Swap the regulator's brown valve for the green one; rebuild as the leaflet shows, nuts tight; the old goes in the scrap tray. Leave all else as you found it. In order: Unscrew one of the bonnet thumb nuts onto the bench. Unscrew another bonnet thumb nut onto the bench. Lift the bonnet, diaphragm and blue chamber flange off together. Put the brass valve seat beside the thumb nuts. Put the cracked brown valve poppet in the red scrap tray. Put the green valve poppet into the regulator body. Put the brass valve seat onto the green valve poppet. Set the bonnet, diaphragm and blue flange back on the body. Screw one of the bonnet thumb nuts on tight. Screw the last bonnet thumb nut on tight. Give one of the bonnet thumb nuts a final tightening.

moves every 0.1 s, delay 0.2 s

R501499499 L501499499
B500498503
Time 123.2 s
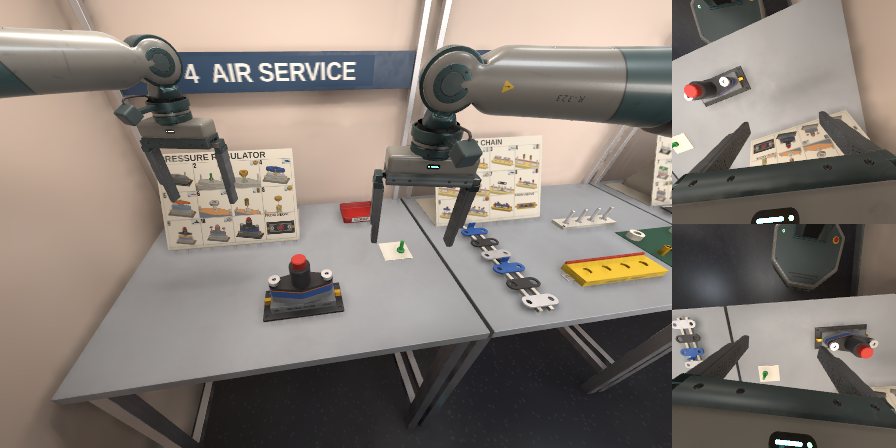C538 R536580340500600500400500508128e615516309 L424577373500600500400500507128e373509305

B499492512
B498484523
B498477534
B498470544
B497464553
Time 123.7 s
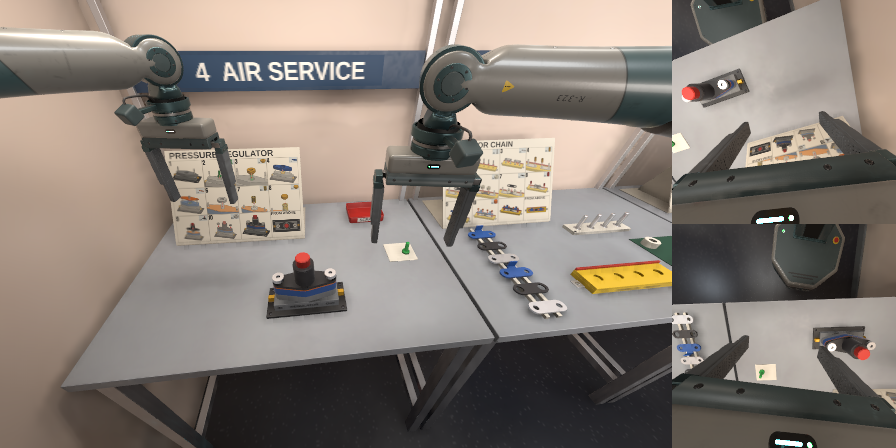C538 R536580339500600500400500508128e616516308 L425577373500600500400500507128e374509306

L501499499 B497458561
B497454568
B497451573
B497449576
B497448577
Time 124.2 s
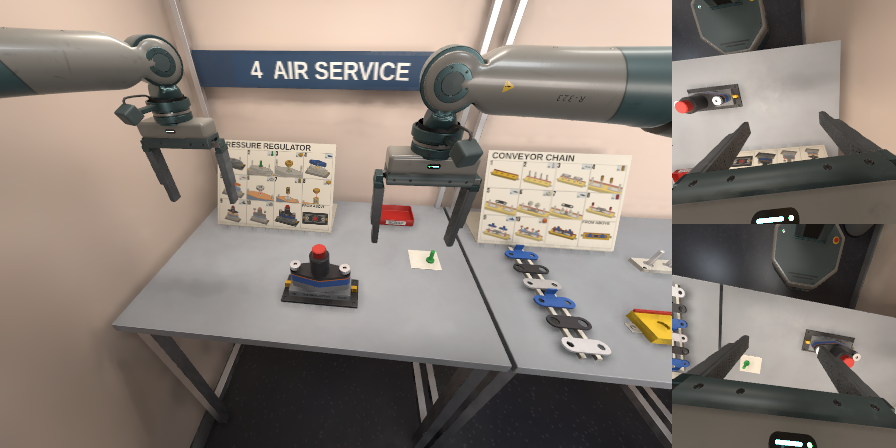C538 R536580340500600500400500508128e616516307 L425577373500600500400500507128e373509309

B498449576
B498450574
B497453570
B497457564
B497462557
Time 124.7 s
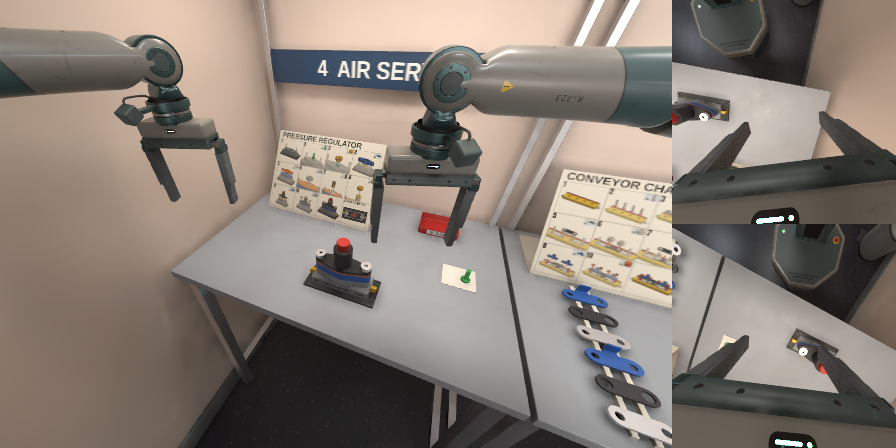C538 R536580340500600500400500507128e615516307 L424577373500600500400500507128e373509309

B497468548
B498474538
B499481528
B499489517
hold
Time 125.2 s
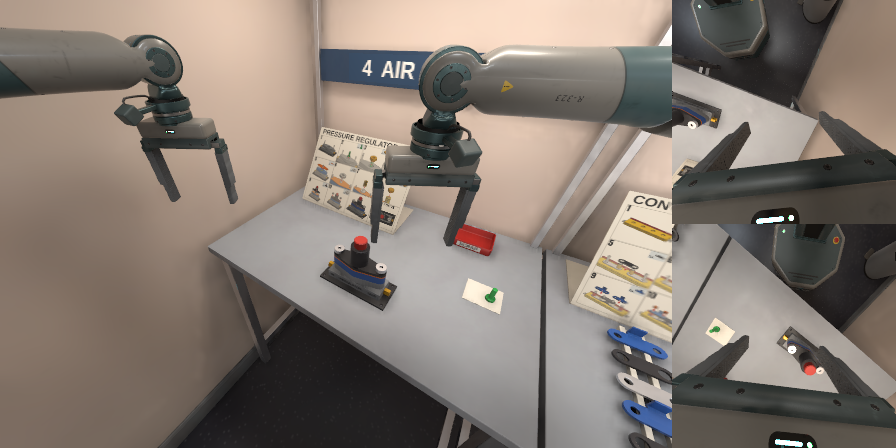C537 R536580340500600500400500507128e615516309 L424577373500600500400500507128e372509306

hold
hold
hold
hold
R496503504500523500500
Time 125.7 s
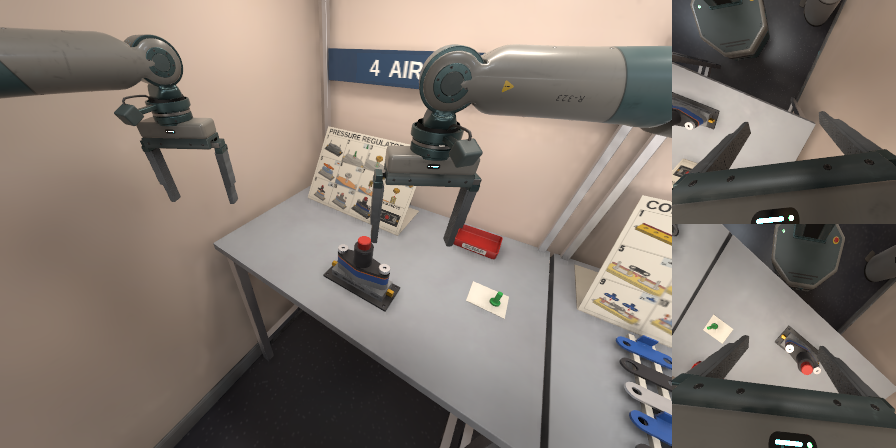C538 R536580340500600500400500508128e616516309 L424577373500600500400500507128e373509305

R490506510500547500500e487492504
R485508515501564500500e481487505
R483509518501569500500e478486506
R483510518501571500500e477486506
R484510518500571501500e476487506
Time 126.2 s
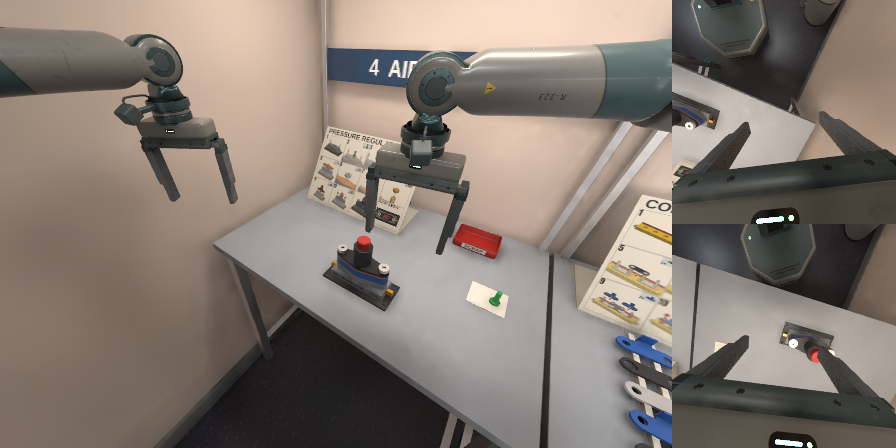C538 R532582343500600500417501556128e612513310 L424577373500600500400500507128e373509305

R484510518500572501500e475488506
R484510518501572501500e474488506
R483510518501571500500e472488506
R483510518501571500500e470488506
R483509518501571500500e469488505
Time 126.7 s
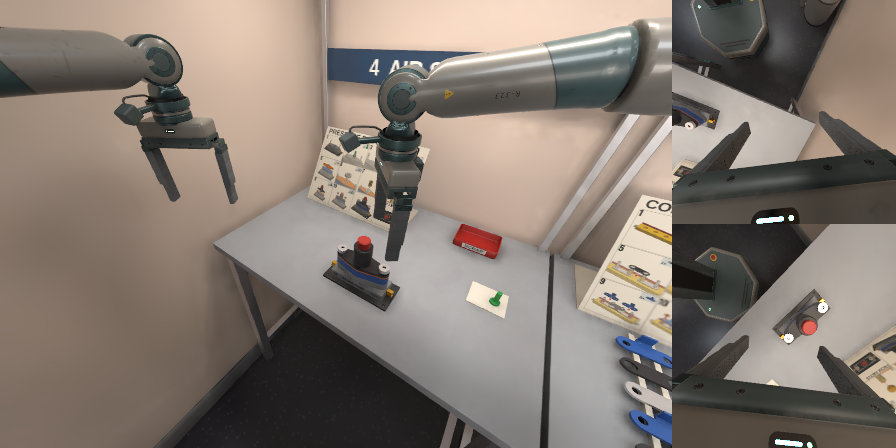C538 R525586352500600500508500600128e601507313 L424577373500600500400500507128e373509304

R483509518501572501500e468488505
R484510518501572501500e467489504
R484510518501571501460e465490504
R484511518500571500460e463491504
R484511518500571500460
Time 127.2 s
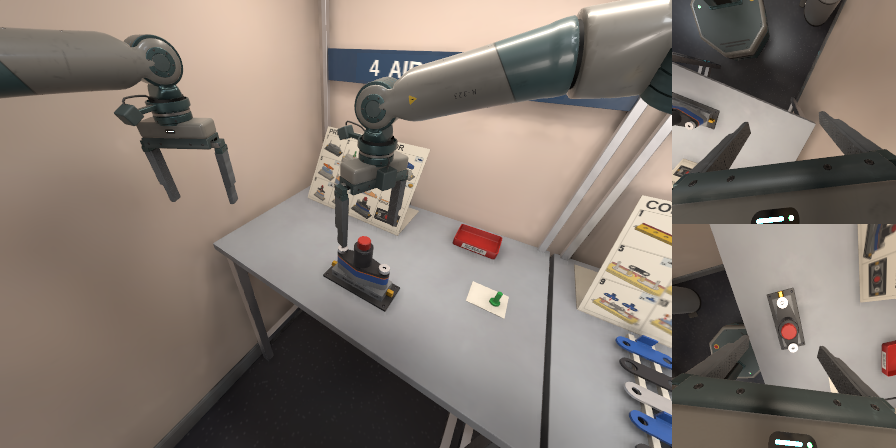C538 R518591360500600500590500543128e588501314 L424577373500600500400500507128e373509304

R484511518501571500460
R484512517501571500460
R484512516501572500481
R485513516500572500500
R487515514501572500500e457499501
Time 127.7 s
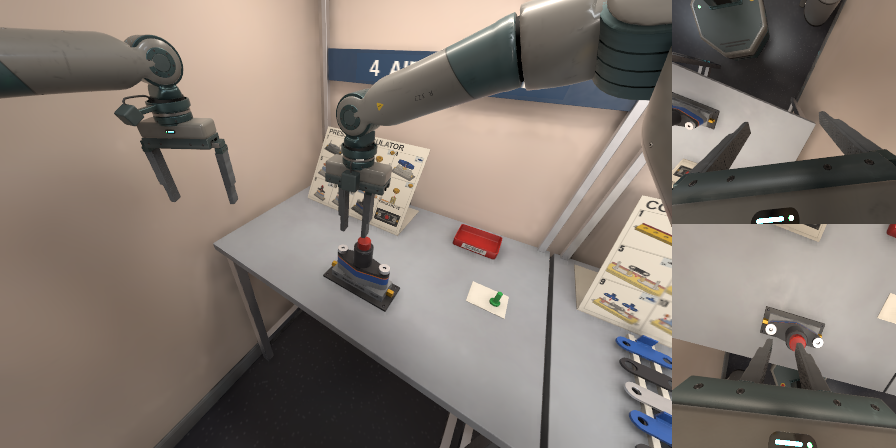C538 R511597368500600500583500444034e573497316 L425577373500600500400500507128e373509304

R490515512501567500500e460499500
R494511507501548500500e471500499
hold
R500501500
R501499500
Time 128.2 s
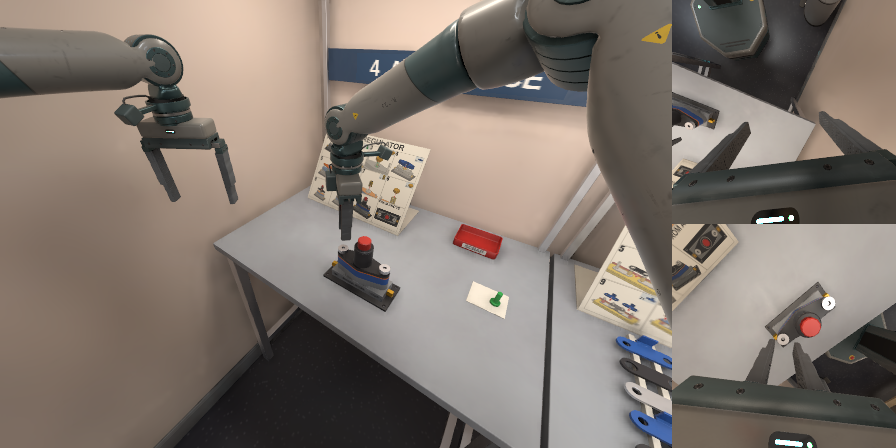C538 R506602373500600500506500400034e557496315 L425577373500600500400500507128e373509304

hold
R501499499500500500500
R500505498
R499515498e504515511
R499527498e509525517
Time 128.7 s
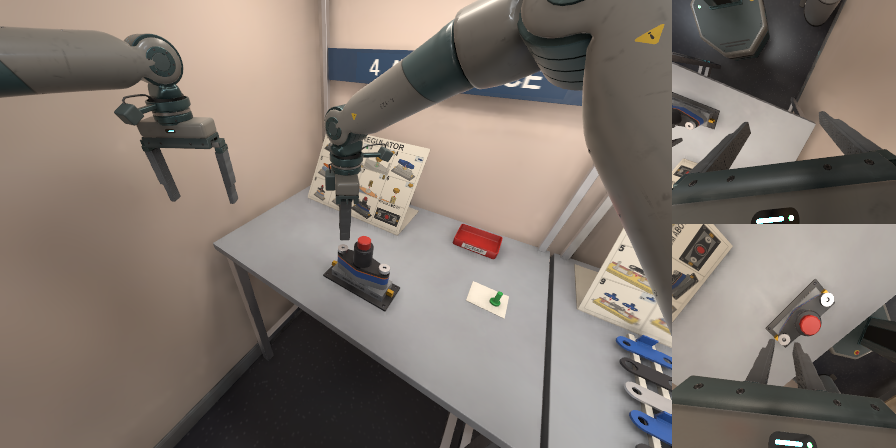C538 R506602373500600500502500400034e556495315 L425577373500600500400500507128e373509304

R500535499e514533521
R501534500e514534520
R500526499e511528515
R501516498e507519510
R501507498
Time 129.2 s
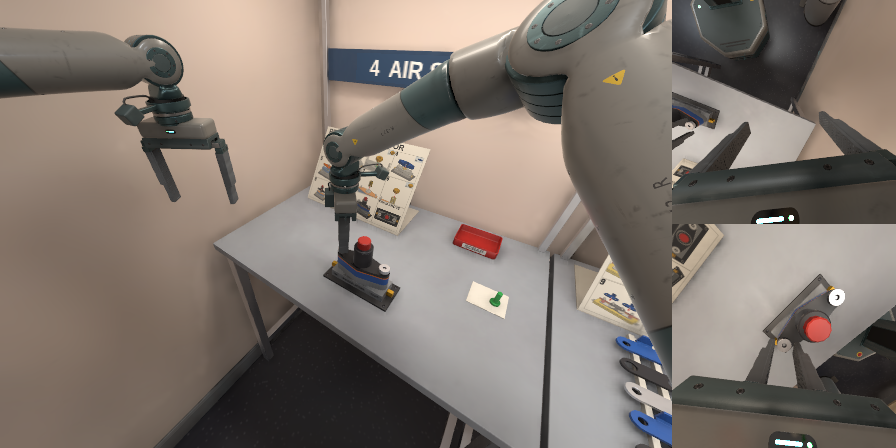C538 R505615373500600500502500400034e559504321 L425577373500600500400500507128e373509304

hold
hold
hold
hold
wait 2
R501498498
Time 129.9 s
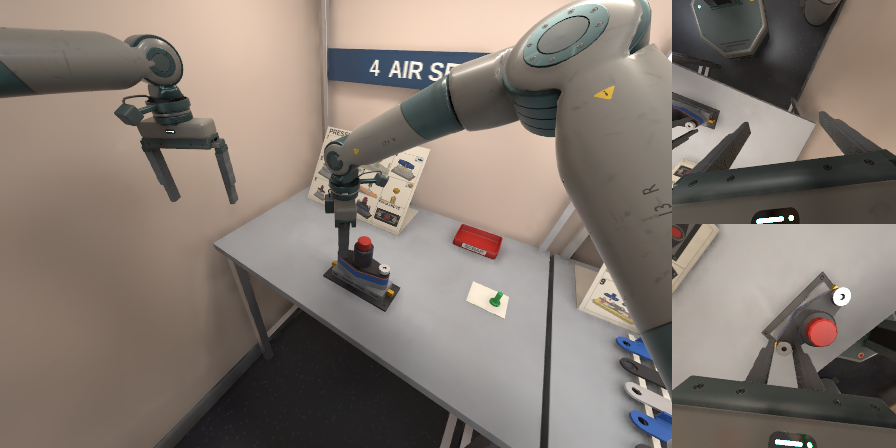C538 R505618373500600500502500400034e561508323 L425577373500600500400500507128e373509304

hold
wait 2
R501499498500475501466e516518508
R501499498500450501500
R502500498500432500500
R502500498500426500500
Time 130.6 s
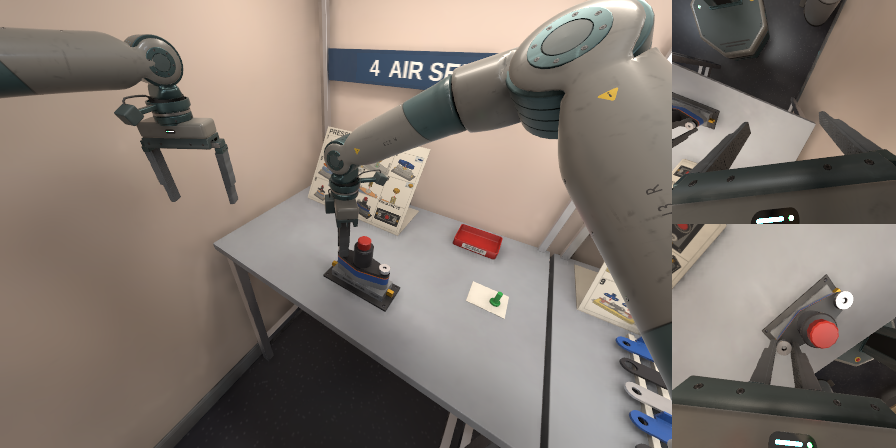C538 R505617373500600500516500401027e563509323 L425577373500600500400500507128e373509304

R501500498500424500500
R501500499500423500500
R501500499500423500500
R501500499500423500500
R501500499500424500500
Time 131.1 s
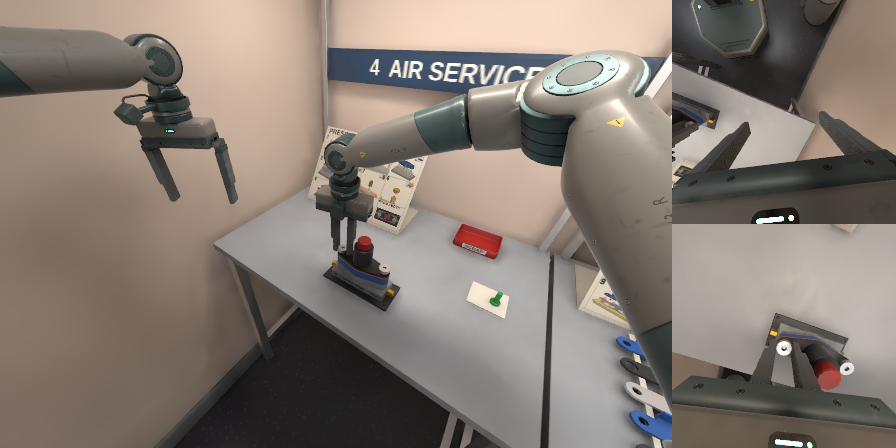C538 R505617373500600500594500467027e571519327 L425577373500600500400500507128e373509304

R501500499500425500500e508519505
R501500499500426500500
R501500499500427500500
R501500499500427500500
R501500499500427500500
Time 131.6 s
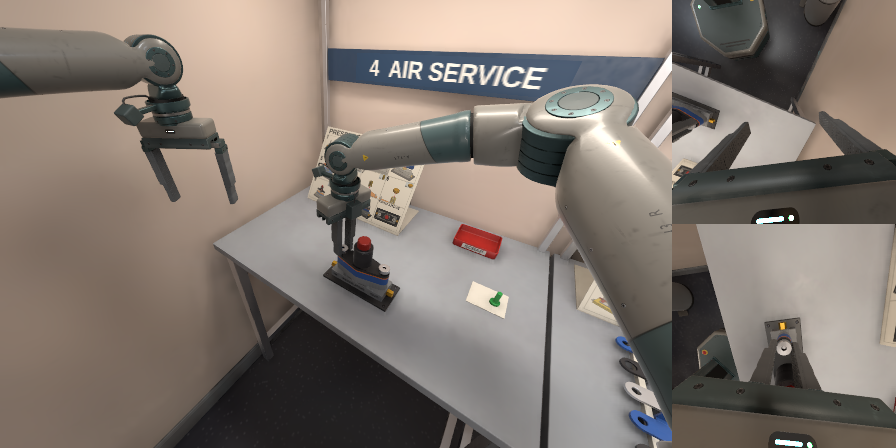C538 R505617373500600500572500569027e575527329 L425577373500600500400500507128e373509304

R500500498501427500500e503515503
R500500498501427500500
R500500498501427500500
R500500498500426500500
R500500498500426500500e500513503
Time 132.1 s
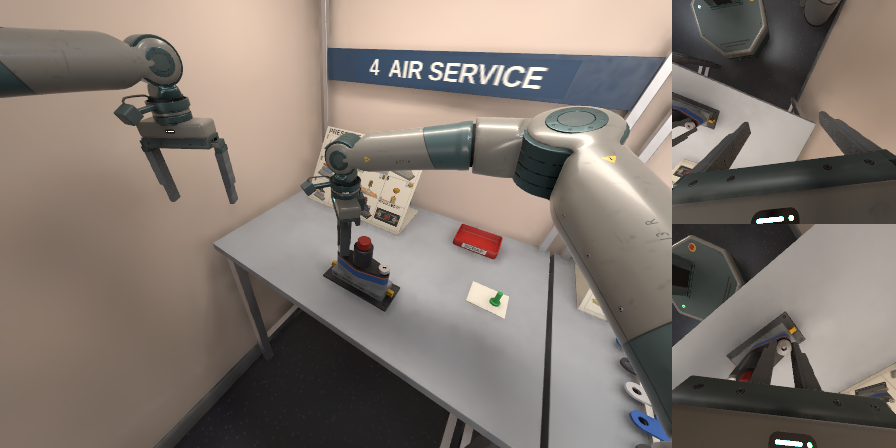C538 R505617373500600500474500597027e578533330 L424577373500600500400500507128e373509304

R500500498500427500500
R501500498500427500500
R501500498500427500500
R501500498500427500500
R501500498500427500500e499510502
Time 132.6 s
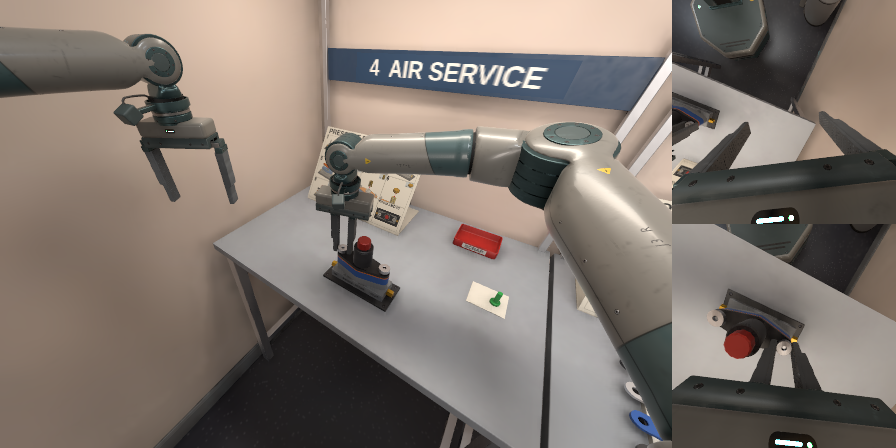C538 R505617373500600500403500523027e579538331 L425577373500600500400500507128e373509304

R501500498500441500500
R501500498500483500500
R501500498500527500510
R501500498500557500507
R501500498500569500500e496492499
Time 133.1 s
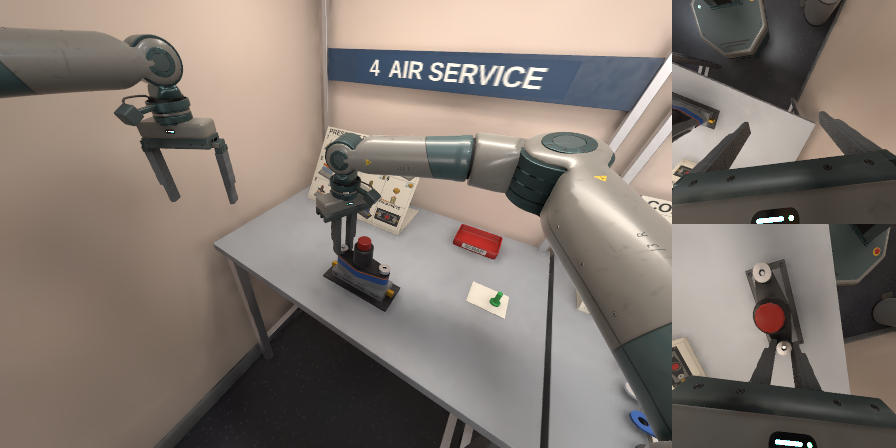C538 R505617373500600500411500454027e580541331 L425577373500600500400500507128e373509304

R501499498500573500500
R501499498500573500500
R501499499500573501500
R501499499500573501500e496491499
R501498499500573501500
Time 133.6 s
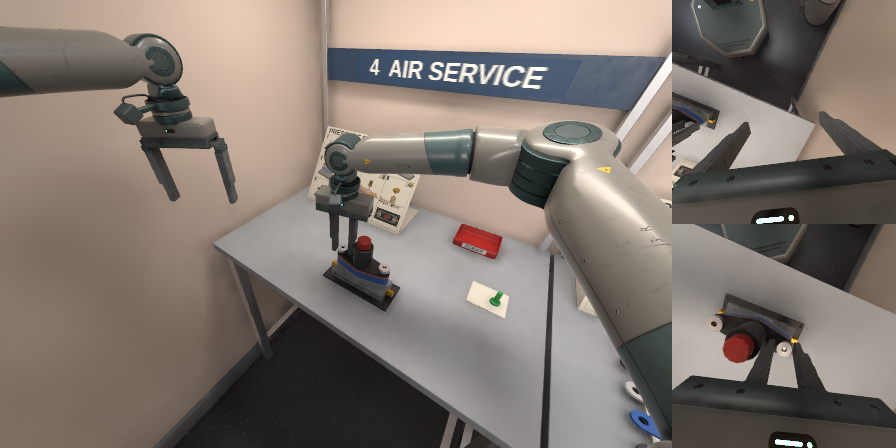C538 R505617373500600500413500549034e579537331 L424577373500600500400500507128e373509304

R501498499500573501500
R501499499500573501500
R501499499500573500500e493490499
R501499499499573500500
R500499499500573500500e491487498
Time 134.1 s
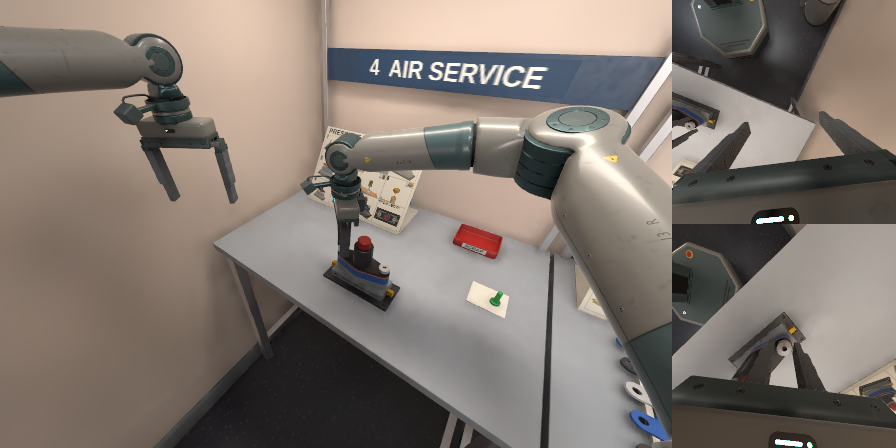C538 R505617373500600500501500600034e578533330 L425577373500600500400500507128e373509304

R501499499500573501500
R501499498500573500500
R501498498500574500500e491486497
R501499499500575500500
R501499499500576500500e488483496
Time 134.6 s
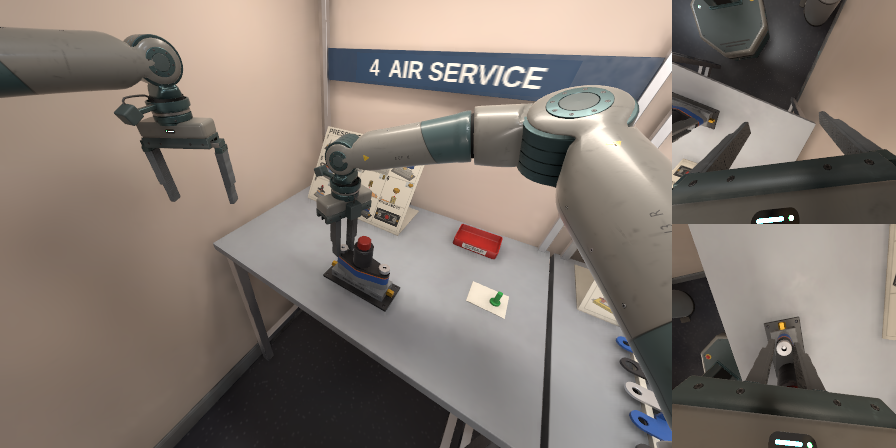C538 R505617373500600500588500547034e576527329 L425577373500600500400500507128e373509304

R501499499500576501500
R501499499500577500500
R501499499500577500500
R501499499500577500500e482482494
R501499499500577500500
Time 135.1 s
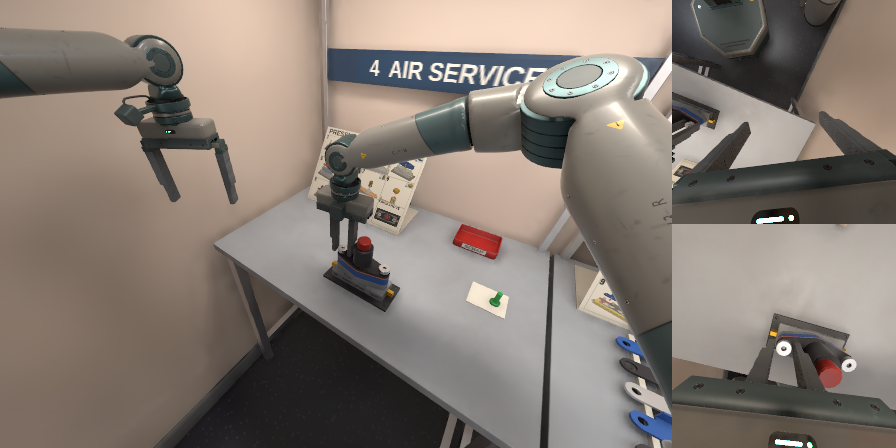C538 R505618373500600500581500442034e572519327 L425577373500600500400500507128e373509304

R501498499500554500500
R501498499500507500500
R501499499500463500466
R502499499500436500500
R502500499500426500500
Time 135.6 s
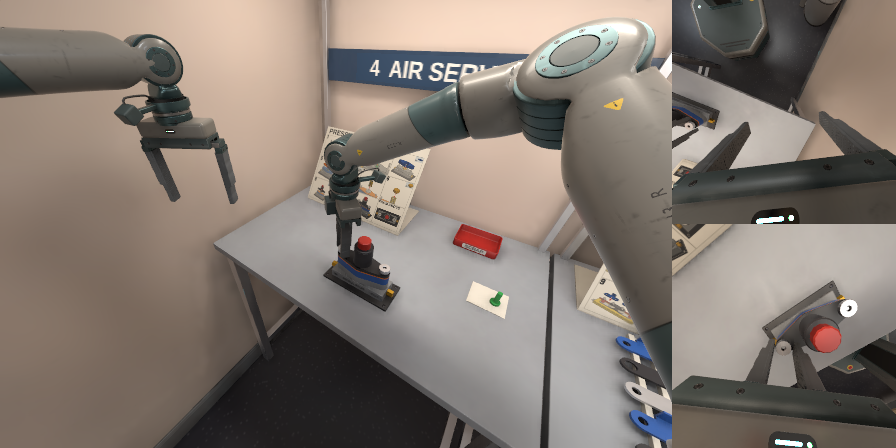C538 R505617373500600500526500404034e566512325 L425577373500600500400500507128e373509305

R502499499500423500500
R502499499500423500500e511522507
R502499499500423500500
R501499499501424500500
R501499499501425500500
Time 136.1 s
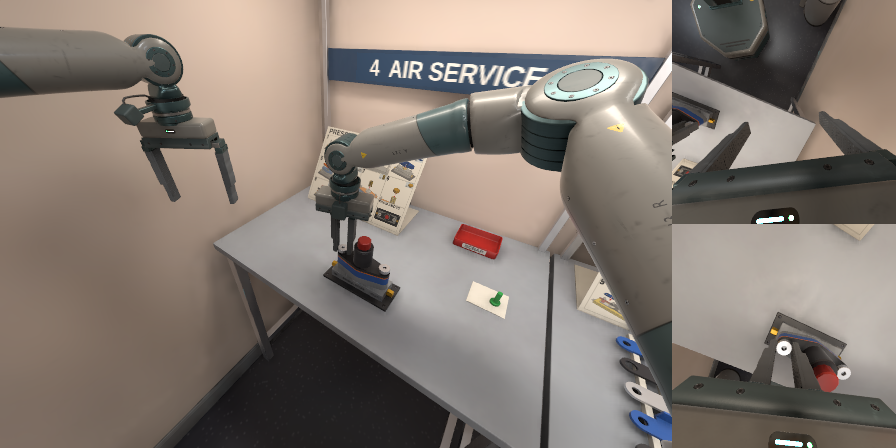C538 R505617373500600500597500476026e572521328 L425577373500600500400500507128e373509304

R501499499501426500500
R501499499501426500500e505516504
R500499499500427500500
R500499499500427500500
R500499499501427500500
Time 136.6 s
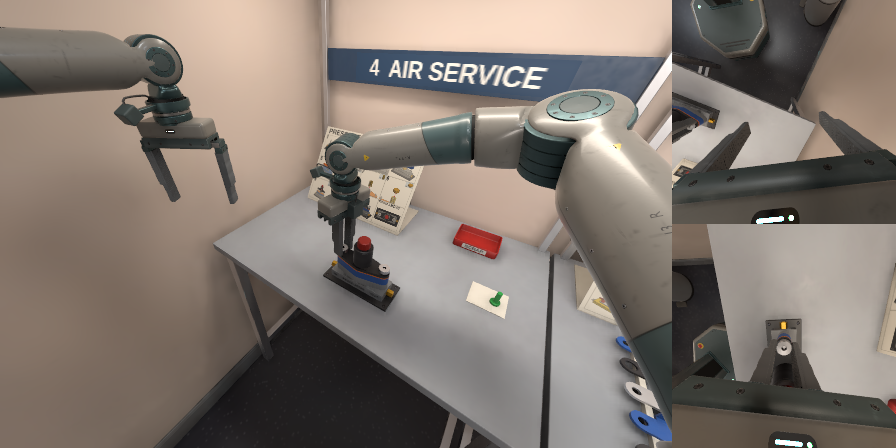C538 R505617373500600500566500575026e576528329 L425577373500600500400500507128e373509304

R500499499501427500500
R500499498501427500500e502513503
R500499498501427500500
R500499498501426500500
R500499498500426500500
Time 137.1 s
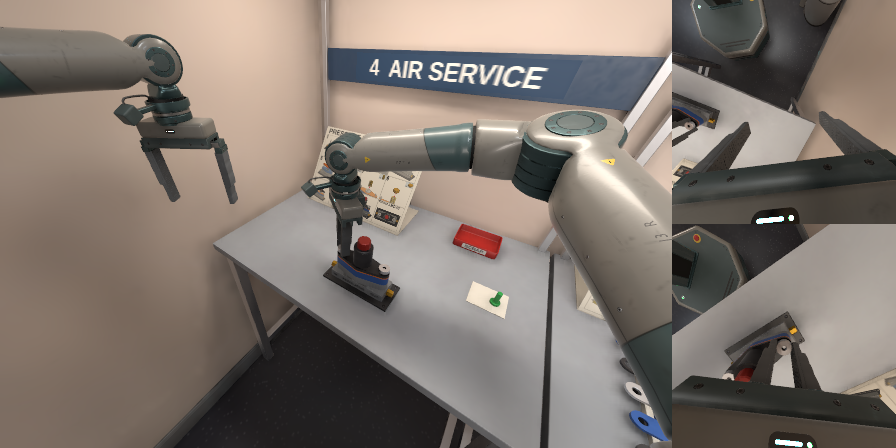C538 R505617373500600500466500594026e578534330 L424577373500600500400500507128e373509304

R500499497500427500500
R500499497500427500500e500511502
R500499497500427500500
R501499497500426500500
R501499497500427500500
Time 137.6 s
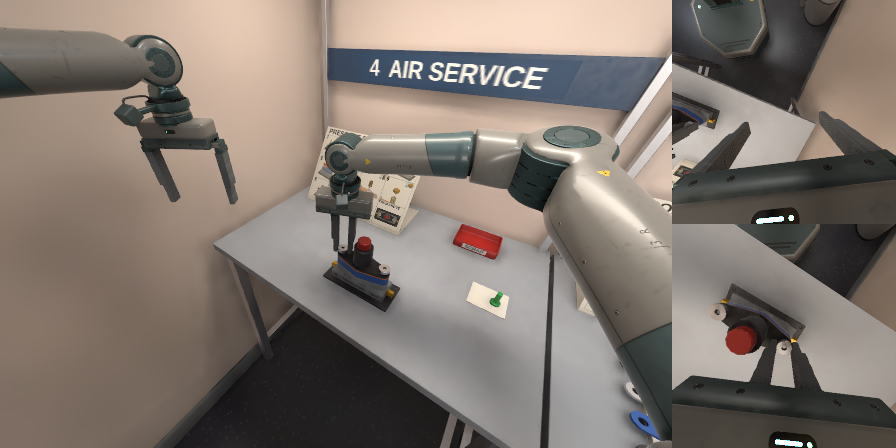C538 R505617373500600500401500515026e580539331 L425577373500600500400500507128e373509304

R501499497500442500500
R501499497500465500500
hold
R502499497500495500500
hold
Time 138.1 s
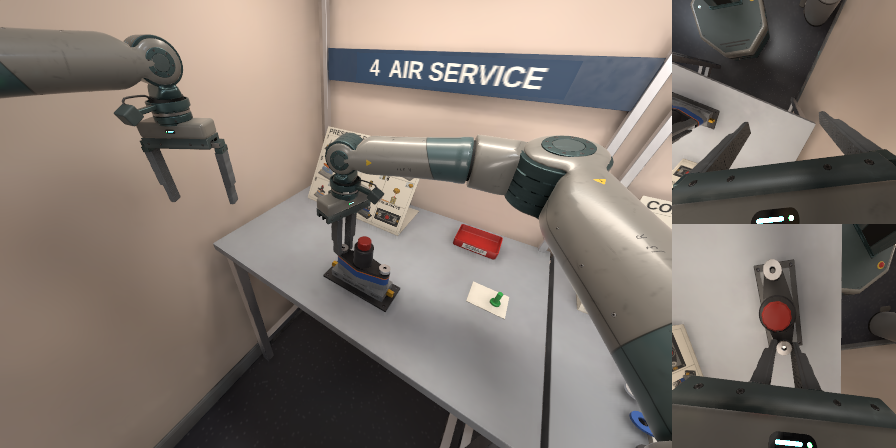C538 R505617373499600500422500438026e580542331 L425577373500600500400500507128e373509304

hold
R502499497500524500510e497496500
R502499497500548500508
R501499498500565500500
R500500499499571500500
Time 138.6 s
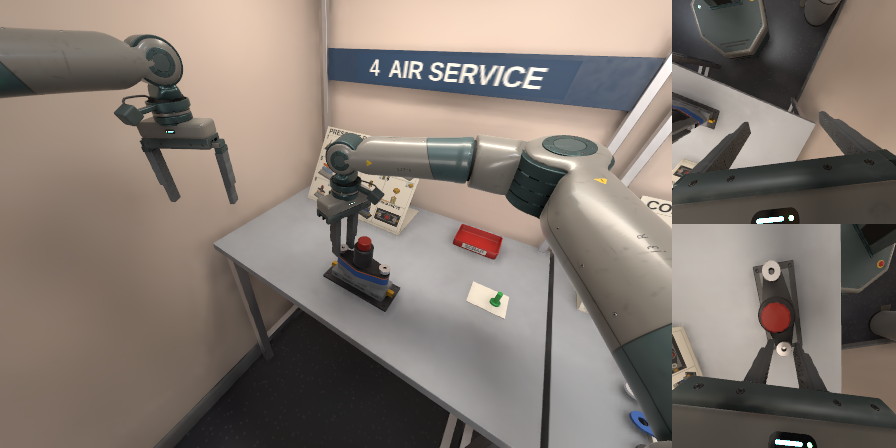C538 R506617373500600500415500447036e580542331 L425577373500600500400500507128e373509304

R500500500499573500500e495492499
R500499499500573501500
R501499499500573500500
R501499498500573501500
R501498499500573501500e495490499
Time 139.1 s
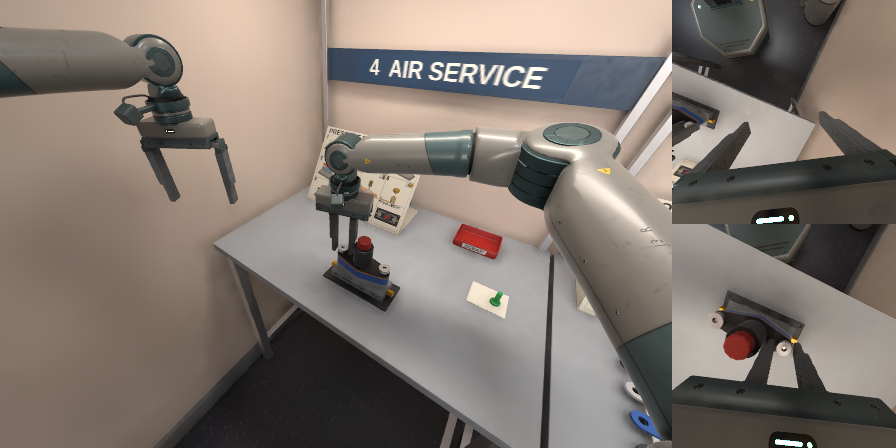C538 R505617373500600500411500545034e579538331 L425577373500600500400500507128e373509304

R501499499500573501500
R501499499500573500500
R501499499500573500500
R501499499500573500500e493488498
R501499498500573501500
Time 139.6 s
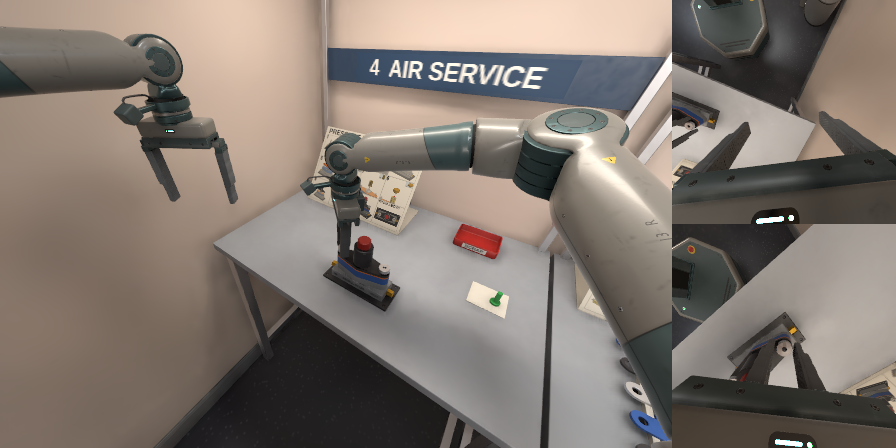C538 R505617373500600500497500600034e578533330 L425577373500600500400500507128e373509304

R501498499500573501500
R501499498500573501500
R501499499500574501500e491485497
R501499499500575500500
R501498499500576500500
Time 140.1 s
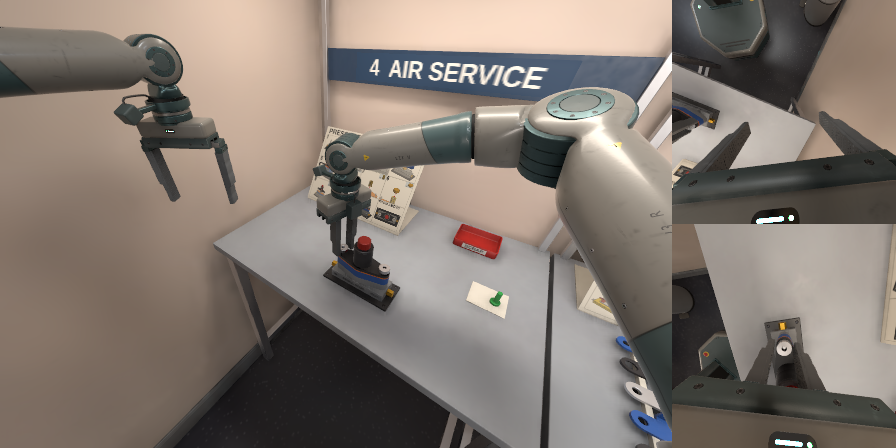C538 R505617373500600500586500551034e576527329 L425577373500600500400500507128e373509304

R501498499500576500500
R501499499500576500500
R501499499500576501500
R501499499500577501500e484482495
R501499499500577501500
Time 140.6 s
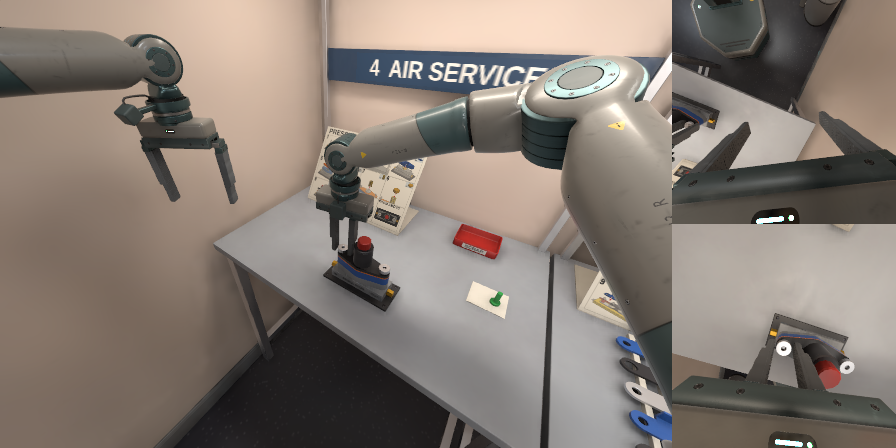C538 R505617373500600500584500445034e572520327 L425577373500600500400500507128e373509304

R501499499499562500500
R501498498500517500500
R501498499500471500466
R502499499500440500500
R501499499500428500500
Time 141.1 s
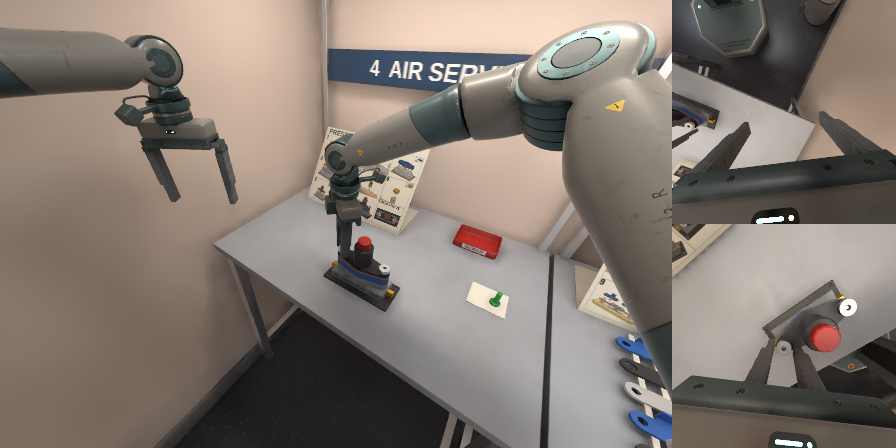C538 R505617373500600500524501403034e567513325 L425577373500600500400500507128e373509305

R501499498500424500500
R501499498500423500500
R501499499500423500500e509521506
R501499499501423500500
R501499499501424500500
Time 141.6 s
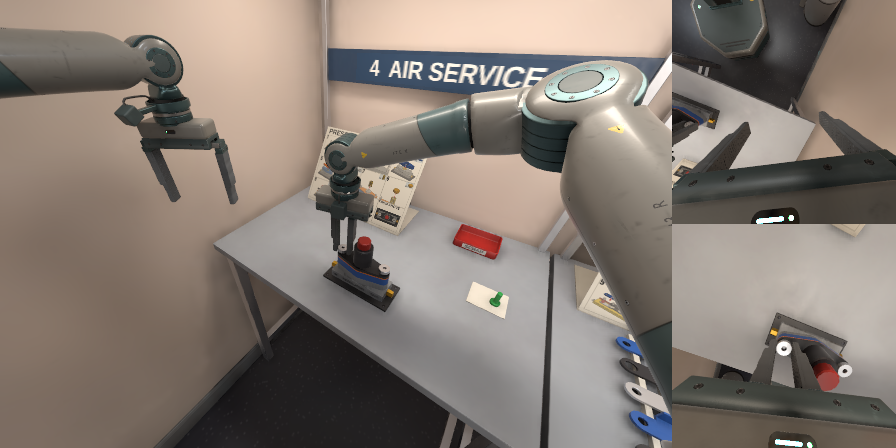C538 R505617373500600500596500472026e573521327 L425577373500600500400500507128e373509304

R501499499501426500500
R501499499501427500500
R501499499500427500500e503517504
R501499499500427500500
R501499498501427500500
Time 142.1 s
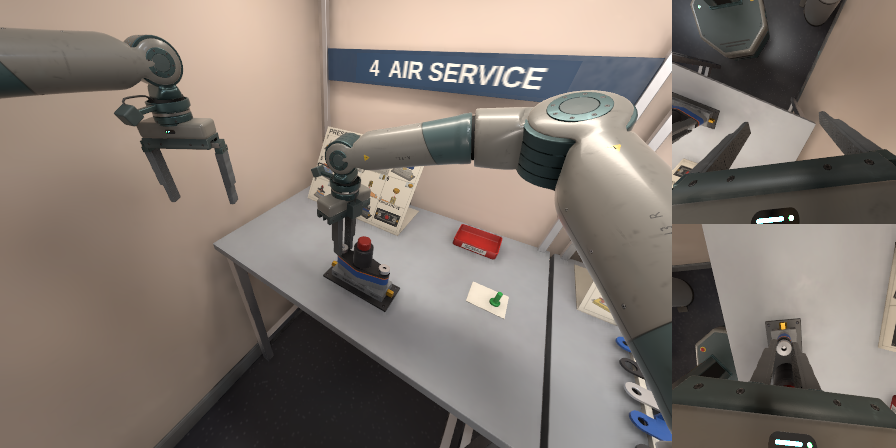C538 R505617373500600500569500572026e576528329 L425577373500600500400500507128e373509304

R501499498501427500500
R501499498501426500500e501512503
R501499498501426500500
R501499498501427500500
R501499498501427500500
